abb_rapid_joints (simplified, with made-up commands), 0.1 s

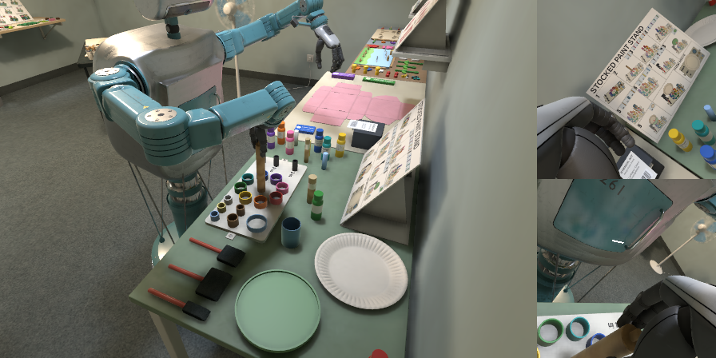R joints 100 28 -91 100 125 -75 -71, 394 -42 939, 0 1 -100, -73 68 1, 35, tips 15 22 124, 21 72 125, 4 72 126. L joints 114 88 -77 117 94 -77 14, 449 384 1072, 0 0 -100, -96 29 0, 43, tips 15 -18 124, 21 -76 126, 4 -77 125. Torso joints 240. Base. Camera 777 -722 1419, -37 70 -61, 89 45 -1
T_ROB_R: MoveAbsJ [100.5,28.3,-90.6,99.6,124.7,-74.7,-70.8], v10, fine, tool0;
T_ROB_R: g_MoveTo 35.0;
T_ROB_R: Set_thumb [15.1,22.3,123.9];
T_ROB_R: Set_index [21.5,72.2,125.0];
T_ROB_R: Set_middle [4.1,72.4,125.7];
T_ROB_L: MoveAbsJ [114.3,87.7,-77.5,117.1,94.0,-77.1,14.4], v10, fine, tool0;
T_ROB_L: g_MoveTo 43.5;
T_ROB_L: Set_thumb [14.8,-17.8,124.4];
T_ROB_L: Set_index [21.0,-76.0,125.6];
T_ROB_L: Set_middle [4.2,-76.6,125.0];
Set_torso [240.0];
Set_base [0.0,0.0,0.0];

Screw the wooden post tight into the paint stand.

T_ROB_R: MoveAbsJ [101.5,19.5,-90.7,90.5,127.5,-89.9,-90.6], v400, fine, tool0;
T_ROB_R: g_MoveTo 35.2;
T_ROB_R: Set_thumb [15.3,22.7,123.9];
T_ROB_R: Set_index [21.5,72.3,125.0];
T_ROB_R: Set_middle [4.1,72.5,125.7];
T_ROB_L: MoveAbsJ [114.9,87.6,-76.9,117.0,94.4,-77.9,14.4], v30, fine, tool0;
T_ROB_L: Set_index [21.0,-76.2,125.8];
T_ROB_L: Set_middle [4.3,-76.6,124.9];
Set_torso [236.1];
